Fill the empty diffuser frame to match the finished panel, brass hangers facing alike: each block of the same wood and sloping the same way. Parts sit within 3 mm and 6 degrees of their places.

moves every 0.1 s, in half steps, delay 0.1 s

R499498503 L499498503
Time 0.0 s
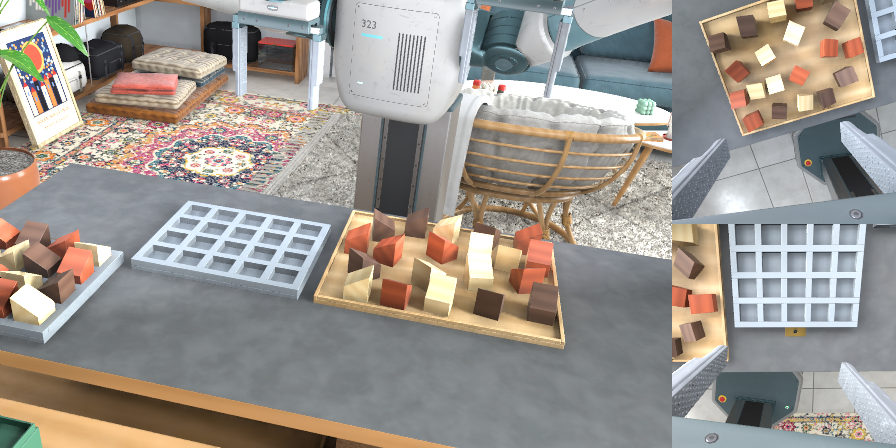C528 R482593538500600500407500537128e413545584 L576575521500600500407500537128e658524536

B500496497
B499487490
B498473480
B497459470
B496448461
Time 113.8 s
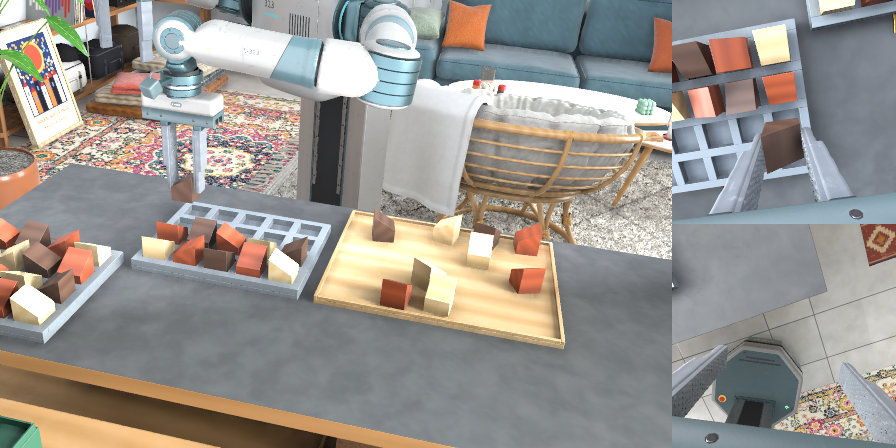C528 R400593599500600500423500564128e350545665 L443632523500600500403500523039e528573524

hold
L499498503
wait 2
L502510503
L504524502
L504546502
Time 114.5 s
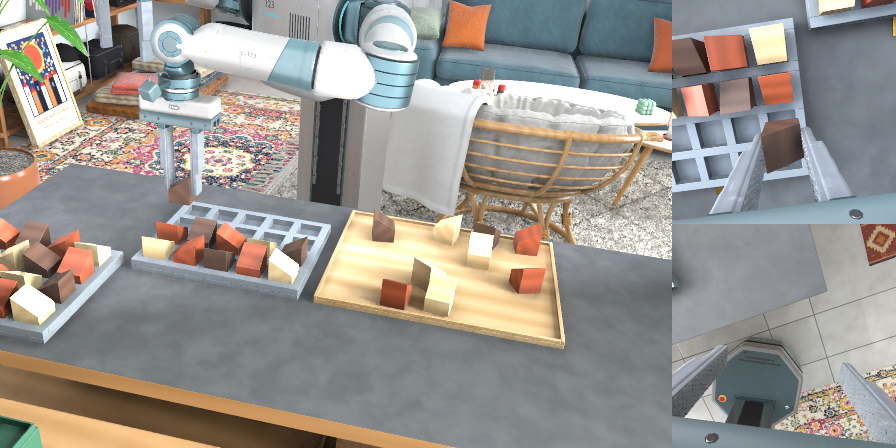C528 R400593599500600500423500564128e350545665 L442633524500600500403500522039e527574524

L504560502e500526500
L502560503
L501550502
L499538503
L501528502
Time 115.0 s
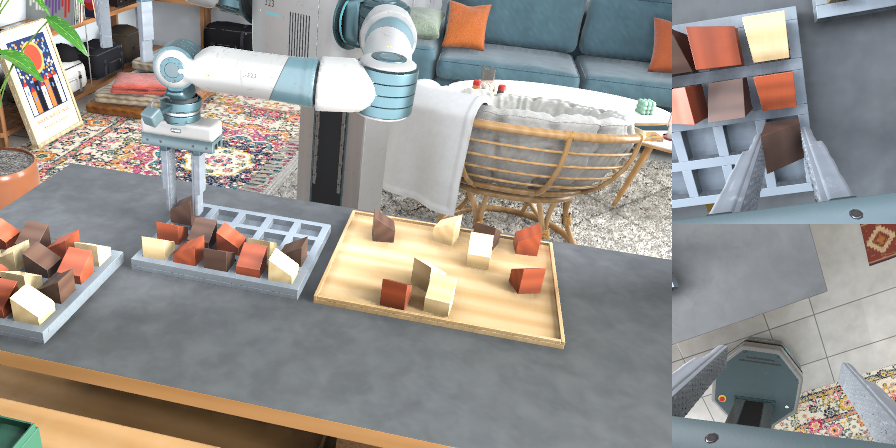C528 R400593599500600500423500564128e350545665 L443644524500600500403500522039e528579524

L501522502
L501518502
L501512502
hold
hold
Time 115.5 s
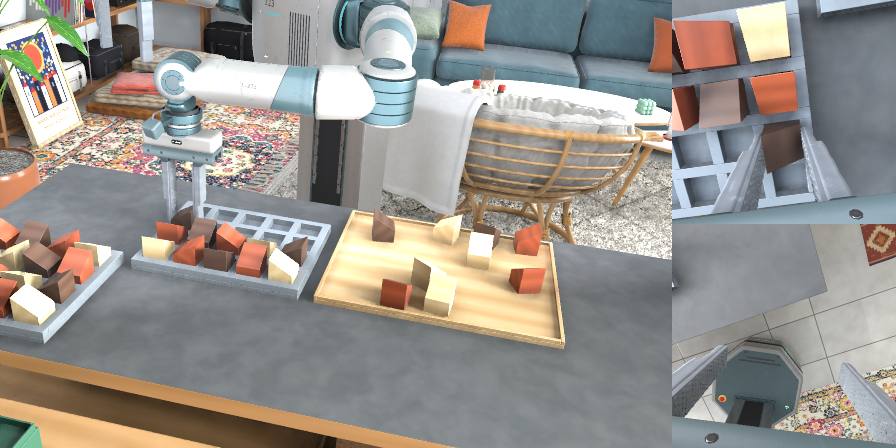C528 R400593599500600500423500564128e350545665 L443648524500600500403500522039e528581524

hold
hold
L501500502500500500510
L501500502500500500504
hold
hold
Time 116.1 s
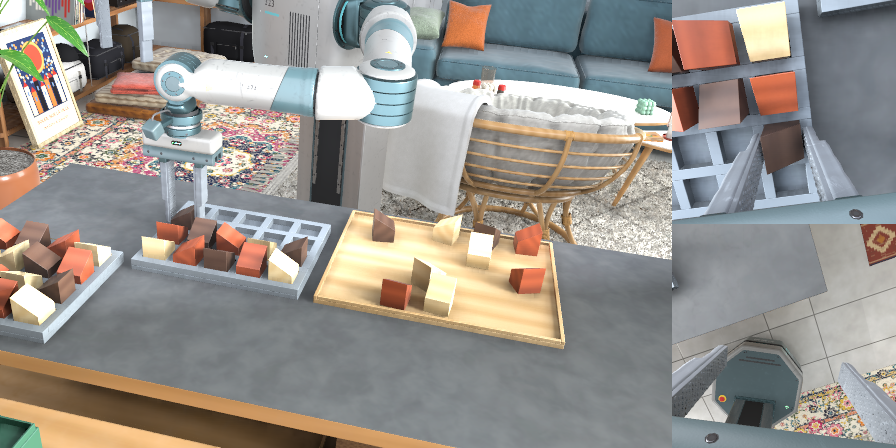C528 R400593599500600500423500564128e350545665 L443648523500600500403500522043e528581524

hold
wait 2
L499482503
L499462503
L499426503
L507398503
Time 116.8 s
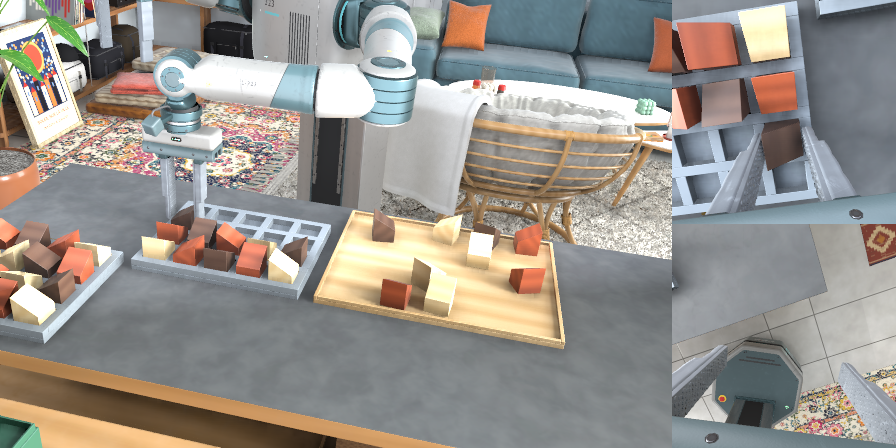C528 R400593599500600500423500564128e350545665 L443644523500600500403500522043e528579524

L534388498
L569396493500500500513
L606426489e592464500
L631456487
L643478487
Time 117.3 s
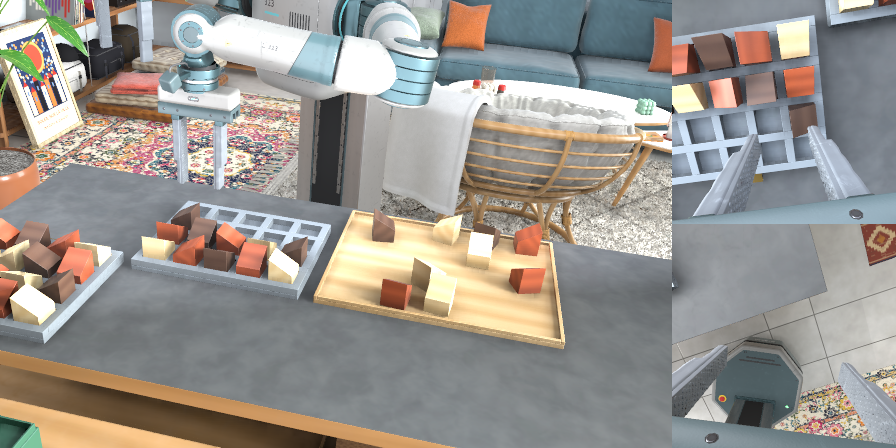C528 R400593599500600500423500564128e350545665 L453627522500600500403500522056e535572523

L649492486
L649496486
L650498485501500497500
L650498485
L650498485
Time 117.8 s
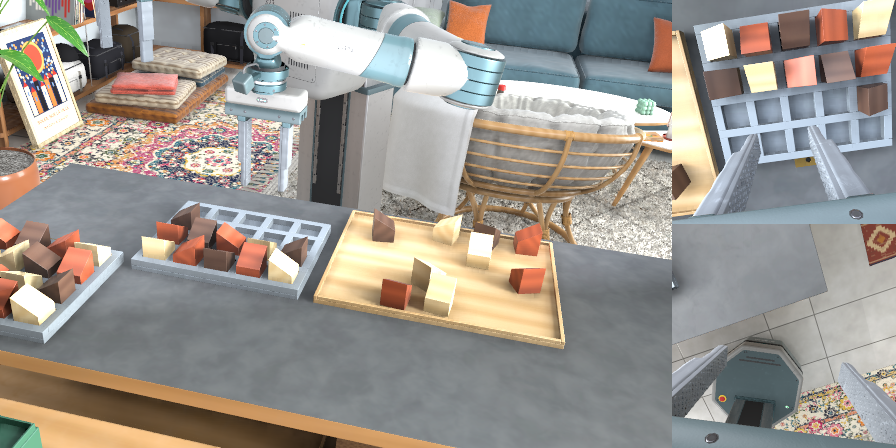C528 R400593599500600500423500564128e350545665 L481626519499600500403500522056e563572527

L649498486
L649498486
L649496486
L649496486
L649498486
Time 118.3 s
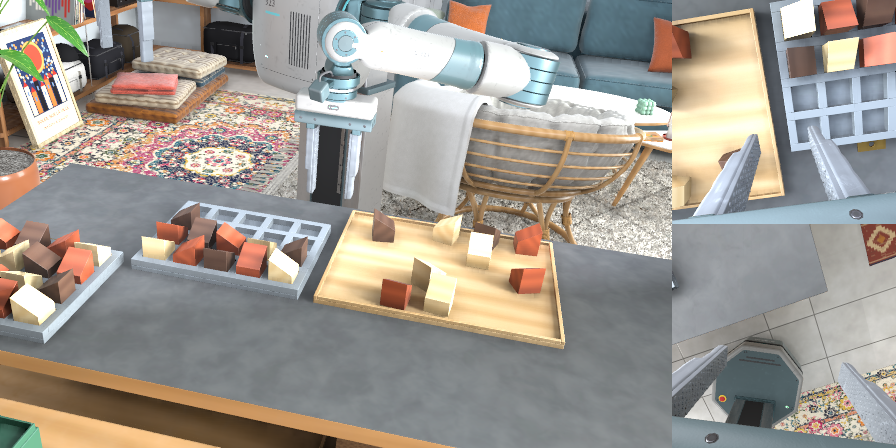C528 R400593599500600500423500564128e350545665 L510626516500600500403500523056e589573538

L649498486
L650498485
L650498485
L650500485
L649502486e578504581
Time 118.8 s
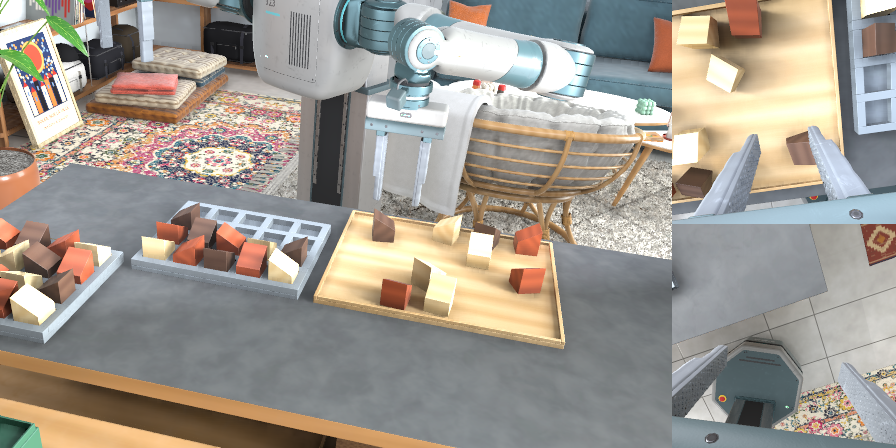C528 R400593599500600500423500564128e350545665 L539626513500600500403500523056e610574554

L647512487e570506579
L643522487e561508575
L626534488e550508566
L607542490e538506554
L577540492
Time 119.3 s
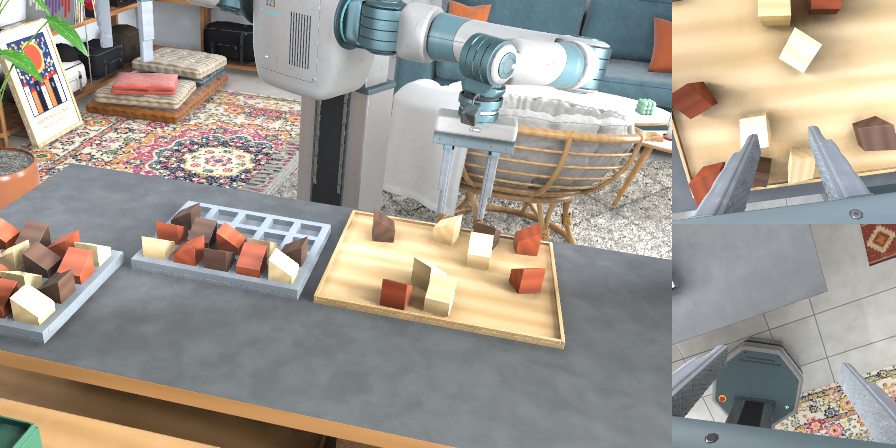C528 R400593599500600500423500564128e350545665 L567630510500600501403500523056e623575570

L552532496
L528518499
hold
hold
hold
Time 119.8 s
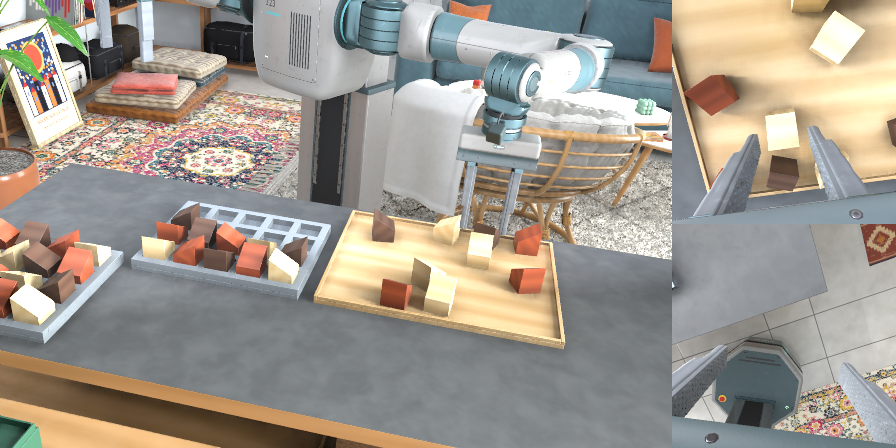C528 R400593599500600500423500564128e350545665 L575635509500600500403500523056e627575576

hold
L501510502
L503526501
L503548501
L503560501
L501556502
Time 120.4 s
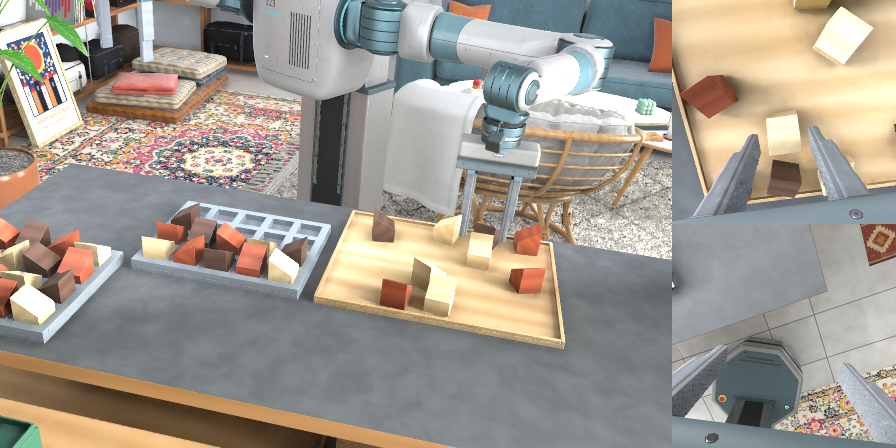C528 R400593599500600500423500564128e350545665 L576640508500600500403500522056e627575576

L499544503
hold
L499510503
L499502503
hold
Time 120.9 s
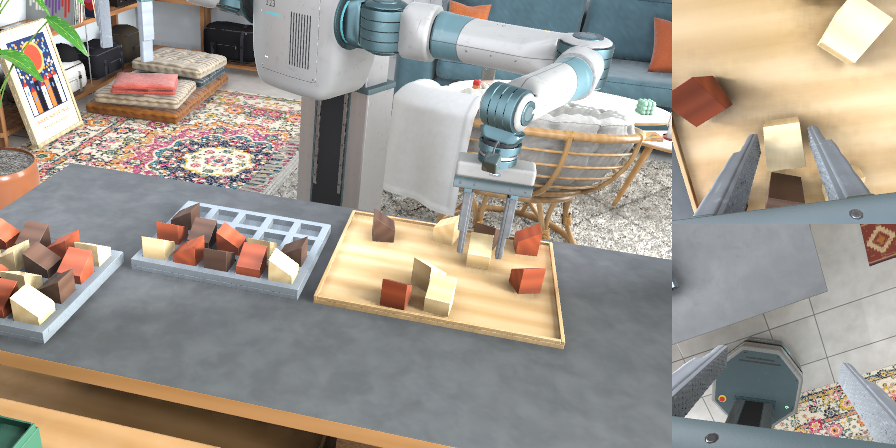C528 R400593599500600500423500564128e350545665 L576647508500600500403500522056e627575576

hold
L499498503500500500471
hold
hold
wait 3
L501482502
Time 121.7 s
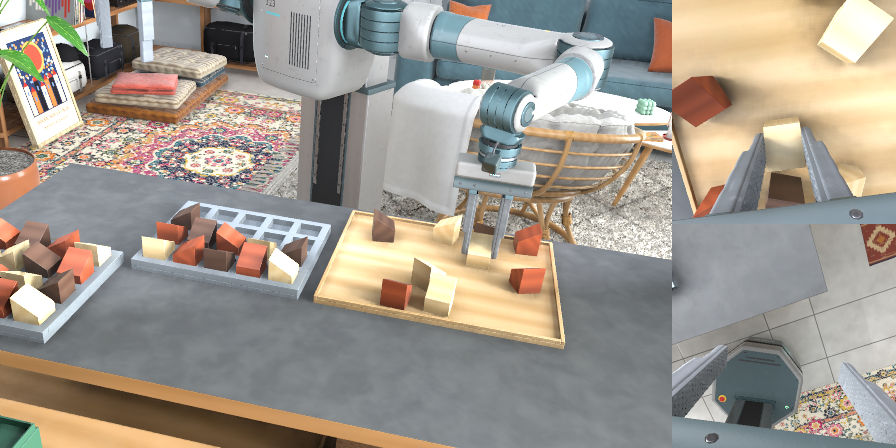C528 R400593599500600500423500564128e350545665 L575647508500600500403500522039e627575576

L501462502
L499426503e500504496
L495398503e495504491
L471384506e485506476
L441392508
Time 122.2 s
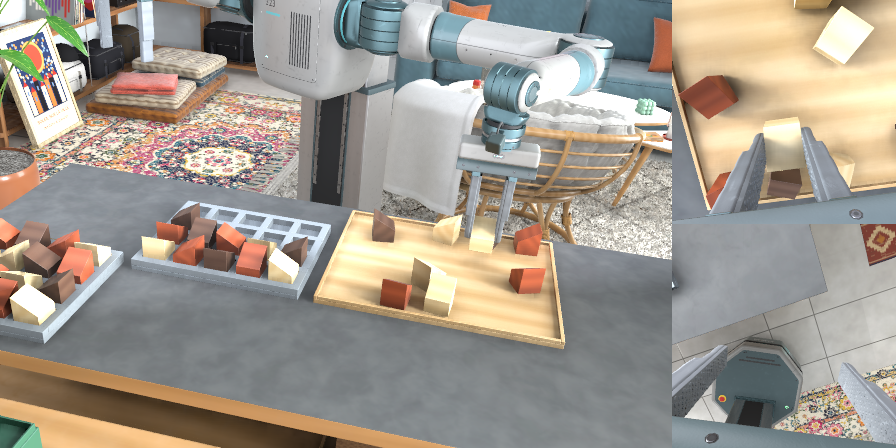C528 R400593599500600500423500564128e350545665 L575637508500600500403500522039e627575576

L404420512
L378450516
L362474520
L354488519
L353494520
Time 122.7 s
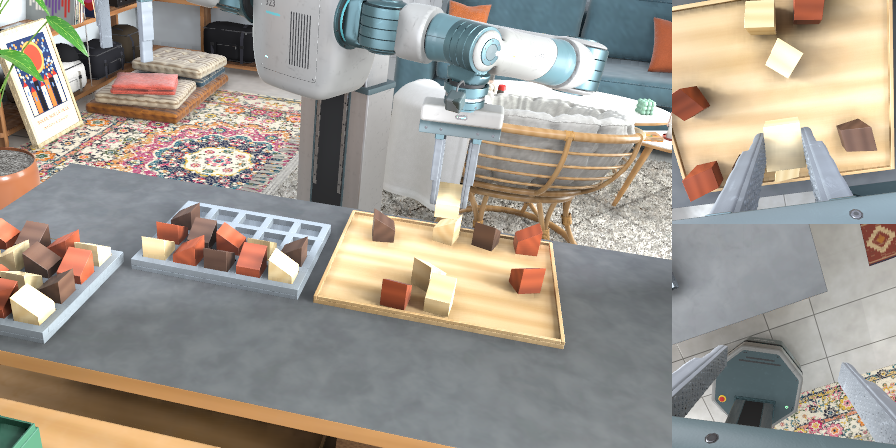C528 R400593599500600500423500564128e350545665 L556624510501600500403501522039e620574566

L350496520
L350498520
L351498521
L351498521
L353496520e389492423
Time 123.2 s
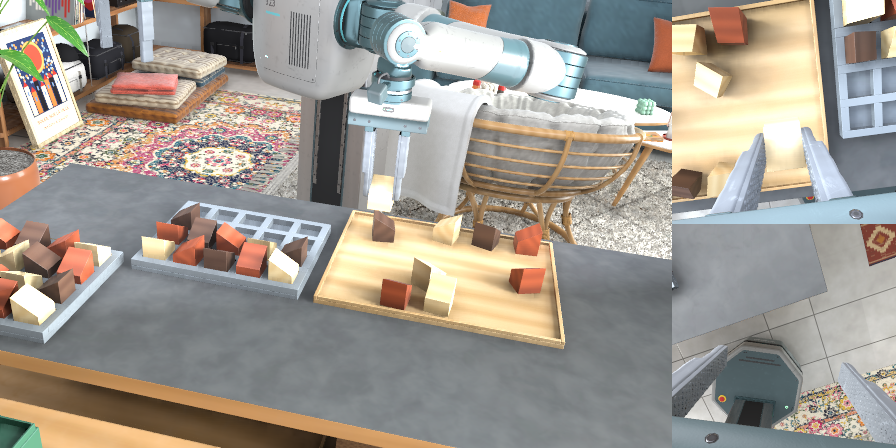C528 R400593599500600500423500564128e350545665 L527624513501600500403501522039e604573549

L352496519
L352496519
L350498520
L351498521
L351500521
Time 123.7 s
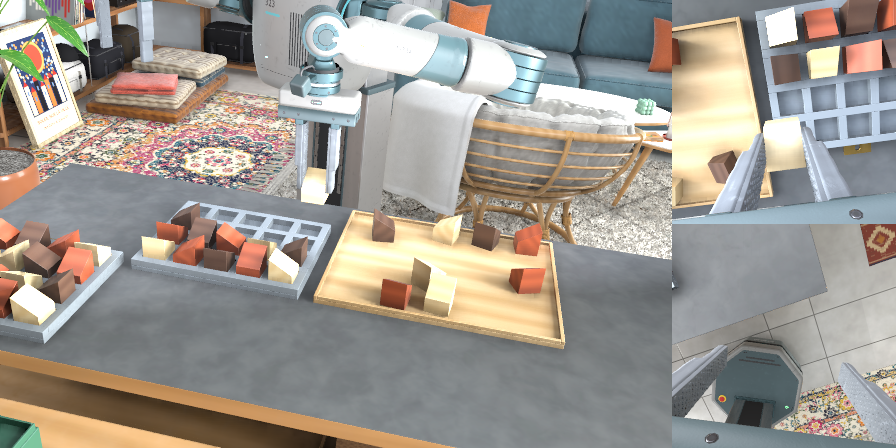C528 R400593599500600500423500564128e350545665 L498624516501600500403501522039e582572534

L351502521
L353508520e358496463
L356518518e367500472
L371526516
L392532515
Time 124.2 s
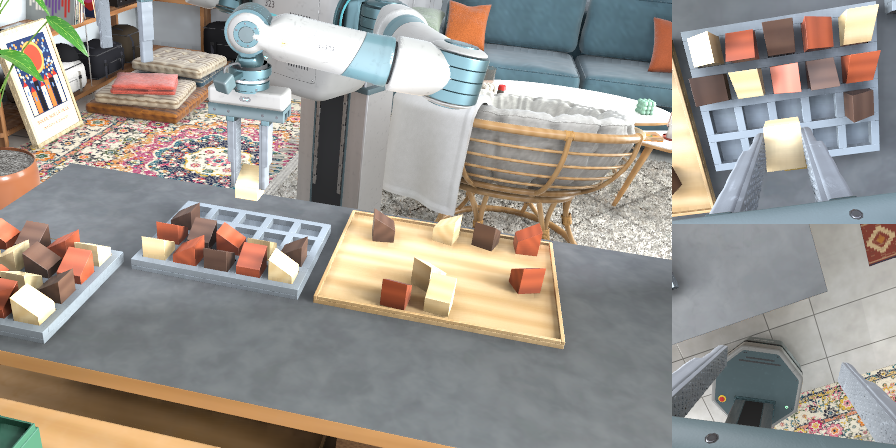C528 R400593599500600500423500564128e350545665 L470626519501600501403501522039e556571525

L421534513
L449528508
L473518505
hold
hold
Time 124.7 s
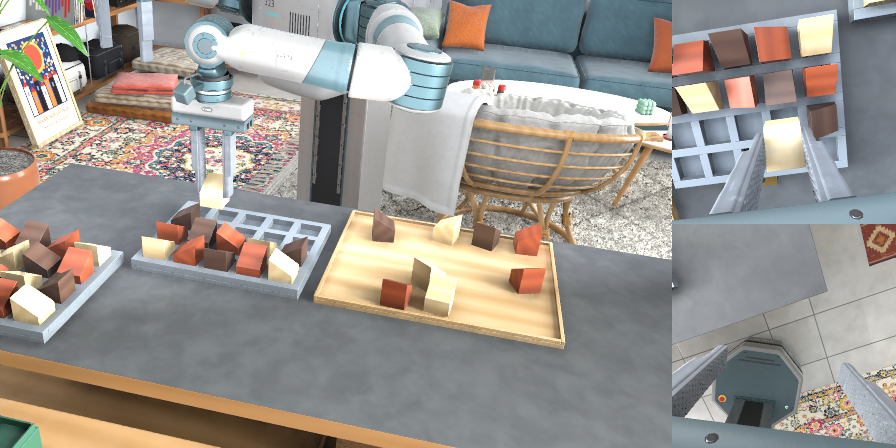C528 R400593599500600500423500564128e350545665 L456632521501600500403501522039e541574523

L499498503
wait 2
L499510503
L501524502
L501546502
L501560502498500501500
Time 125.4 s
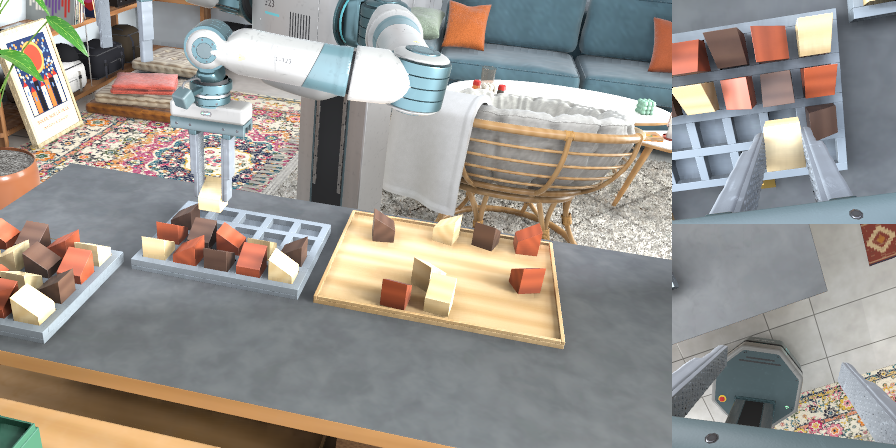C528 R400593599500600500423500564128e350545665 L456634521500600500403500522039e541574523

L501558502
L499550503
L501536502
L501528502
L501522502
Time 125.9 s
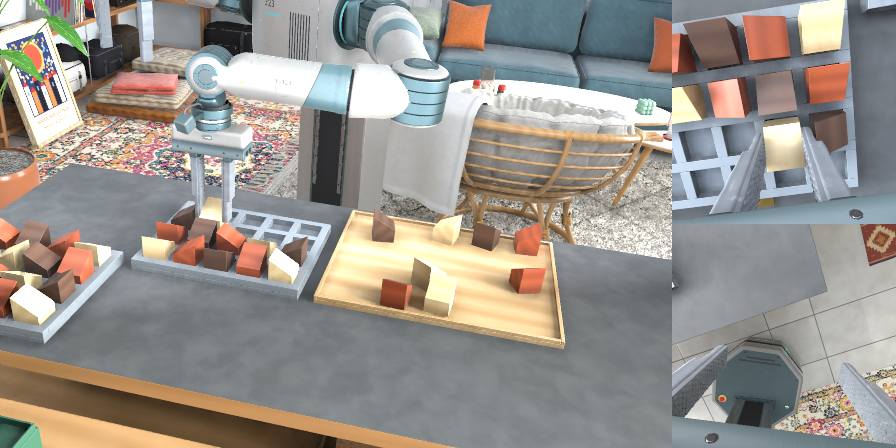C528 R400593599500600500423500564128e350545665 L456644521500600500403500522039e541580524

L501518502
hold
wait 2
L499500503
hold
hold
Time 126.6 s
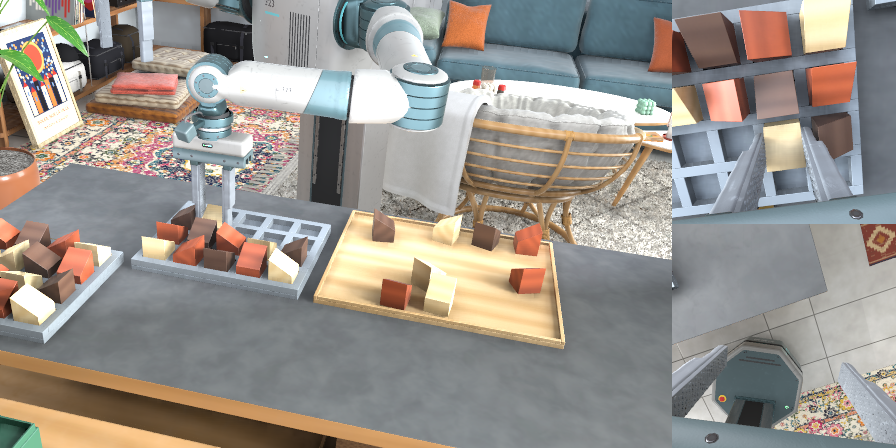C528 R400593599500600500423500564128e350545665 L456647521500600500403500522039e541582524

L499500503500500500510
L499500503500500500504
hold
hold
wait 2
L501482502
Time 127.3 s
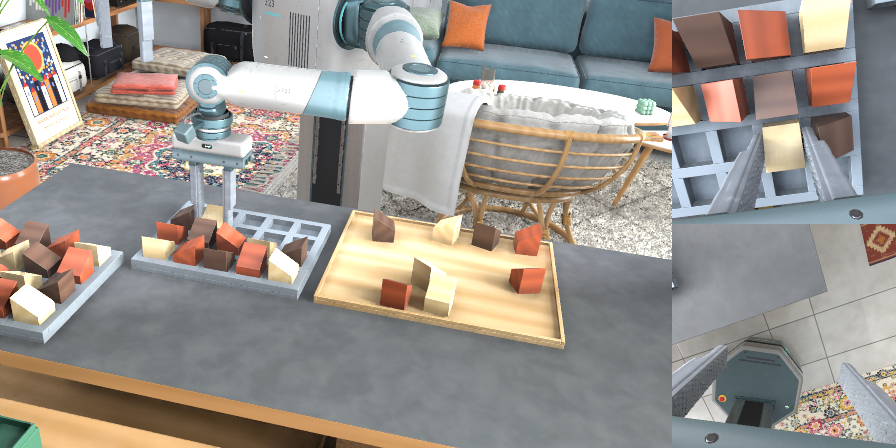C528 R400593599500600500423500564128e350545665 L456648521500600500403500522043e541582524

L501464502e494478499
L501428502
L507400500
L530388488
L559398473500502500512
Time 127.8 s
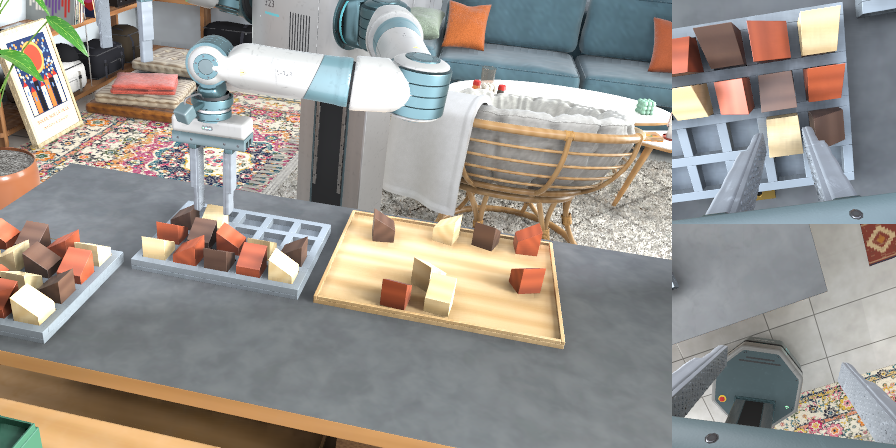C528 R400593599500600500423500564128e350545665 L457635520500600500403500522043e542575524

L592428455
L612456442500504500500
L625478437e605496518
L631490433500504500500e605500522
L632496435499504498500e600498525
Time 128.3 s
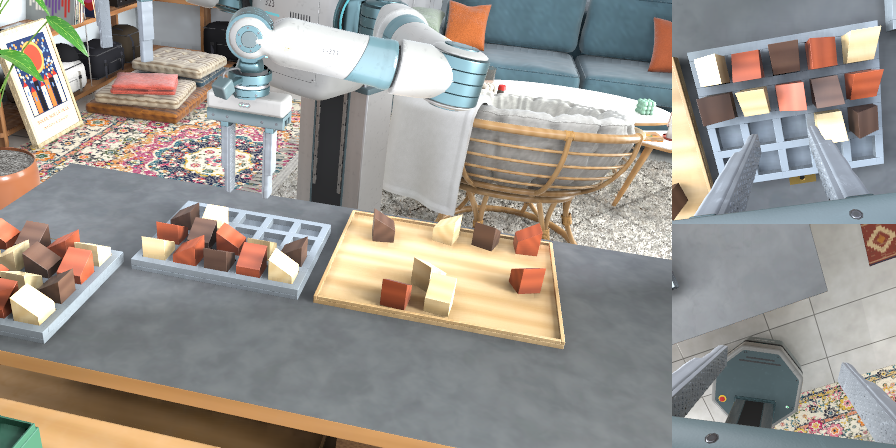C528 R400593599500600500423500564128e350544665 L477625510499600500403499524055e560572526

L632498435499504498500
L632498435499504498500
L631498433500504500500
L632498432500504500500
L632498432499504498500
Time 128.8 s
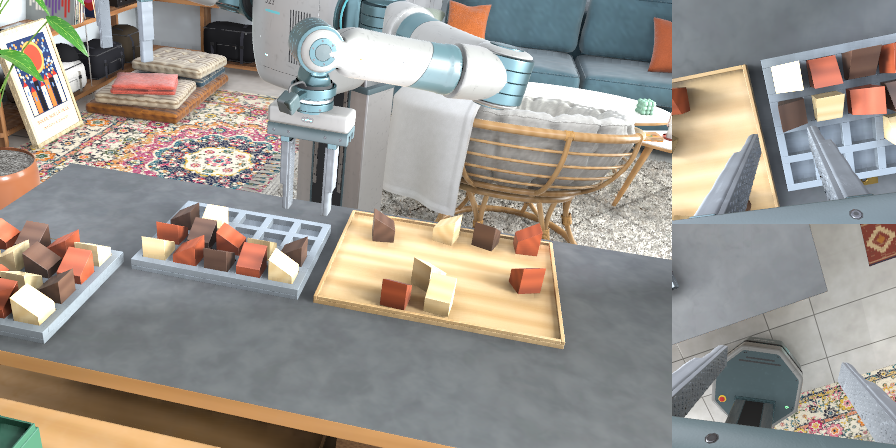C528 R400593599500600500423500564128e349544665 L503626496499600500404499527055e579573533

L633498434499504498500
L632498435499504498500
L632500435499504498500
L632502435499504498500
L630512436499504498500
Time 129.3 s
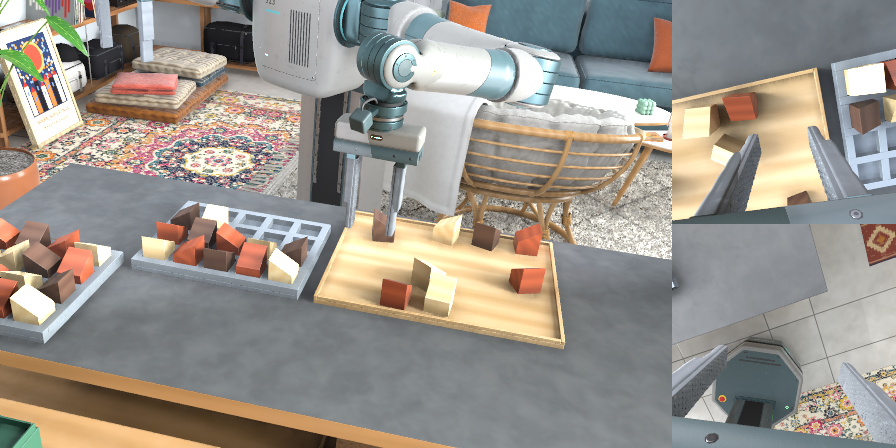C528 R400593599500600500423500564128e349544665 L526626485500600500405499530055e589573538

L626522438499504498500
L612534445499504498500
L594540454497504499500
L567538468497504499500
L544530480
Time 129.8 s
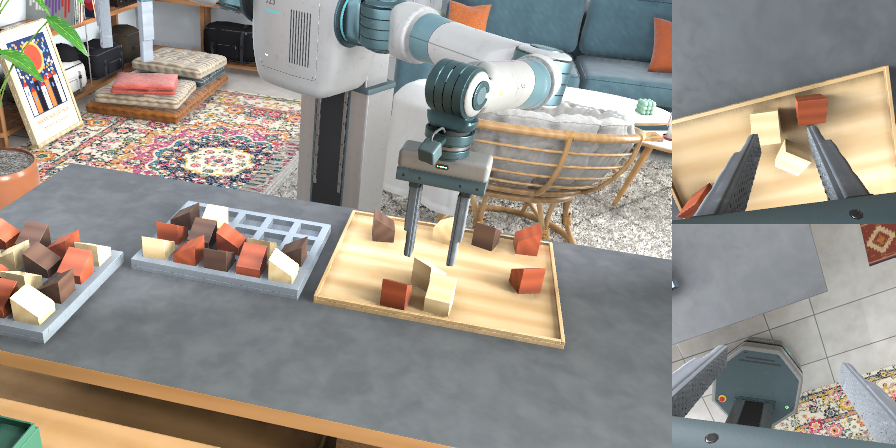C528 R400593599500600500423500564128e349544665 L549633473500600501405499533055e597575543

L523518491
hold
hold
L501498502
hold
hold
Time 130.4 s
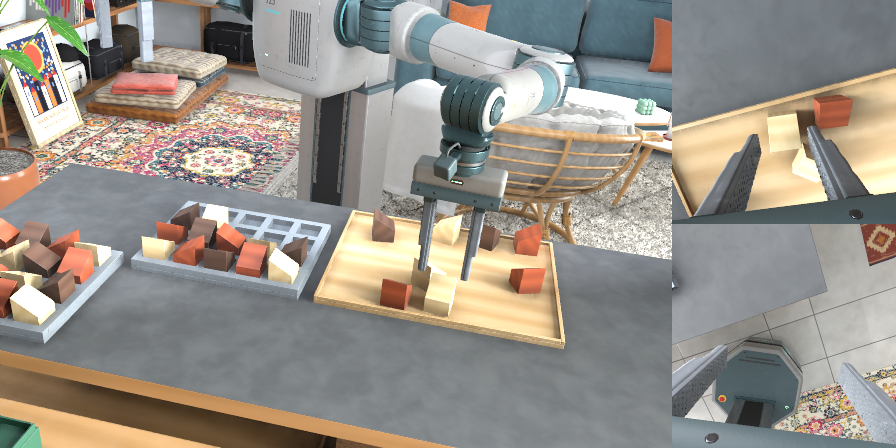C528 R400593599500600500423500564128e349544665 L552635471500600500406500533055e598575544

L499510503
L500524504
L500546504
L502560503
L502558503
L501544502
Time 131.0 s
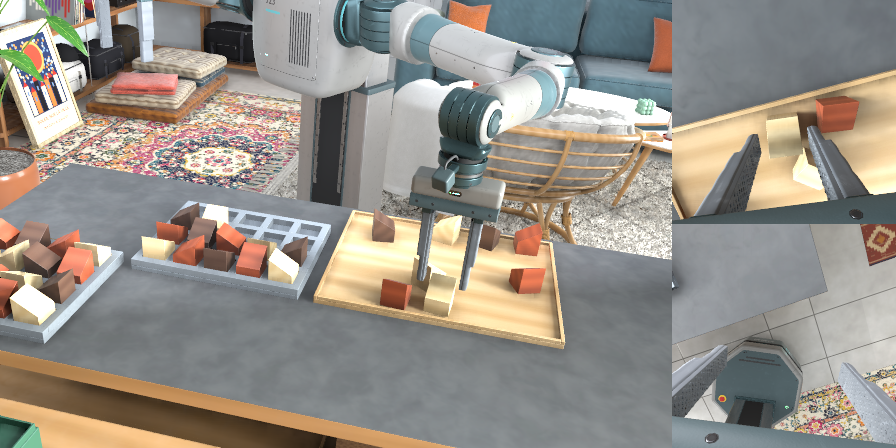C528 R400593599500600500423500564128e349544665 L552642471500600500406500533055e598577544

L499524503
L499510503
hold
hold
hold
